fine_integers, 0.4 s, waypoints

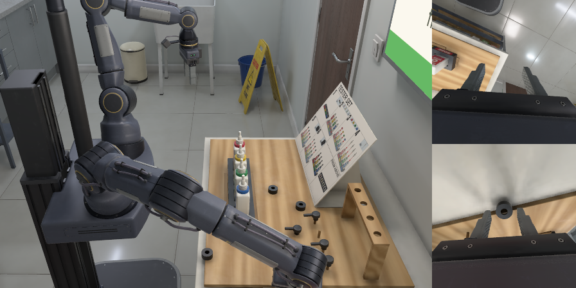R 540 -451 39, 3 48 -88, -97 23 9, 47. L 319 328 295, 0 0 -100, -23 97 0, 67. Base. Camera 292 -1119 907, 7 84 -53, 100 -9 0
54016,-45086,3870,-16876,21902,5245,4677,31943,32761,29490,3559,-31190,25,6743,0,0,0

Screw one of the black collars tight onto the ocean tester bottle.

54160,-43988,1951,-16785,21802,5459,1877,31977,32732,29486,3559,-31192,32,6743,5,-3,0
